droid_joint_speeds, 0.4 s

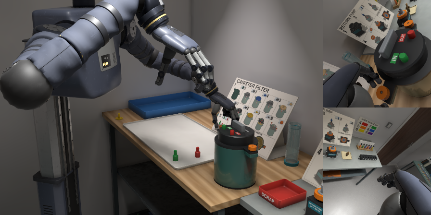R joints 75 68 -43 129 -105 99 -128, 448 -279 1361, 0 0 -100, 100 0 0, 96, tips 15 -12 123, 21 106 124, 4 106 125, -13 107 122, -28 104 102. L joints 0 62 -22 118 32 -57 41, 457 334 1034, 0 1 -100, -100 3 0, 41, tips 16 -18 124, 24 -74 125, 6 -74 126, -10 -41 63, -22 -40 57. Torso joints 922. Base. Camera 667 -1116 1578, -30 90 -31, 95 31 -1

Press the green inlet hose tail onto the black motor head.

[-0.01, 0.01, 0.00, 0.00, 0.00, -0.01, -0.01, 0.00, 0.000, 0.000, 0.000, 0.000, 0.000, 0.000, 0.000, 0.000, 0.000, 0.000, 0.000, 0.000, 0.000, 0.000, 0.000, 0.01, 0.01, 0.01, 0.02, 0.01, -0.03, 0.01, 0.59, -0.002, -0.003, 0.000, 0.000, 0.000, 0.000, 0.000, 0.000, 0.000, 0.000, 0.000, 0.003, 0.002, 0.000, 0.002, 0.000, 0.000, 0.000, 0.000]
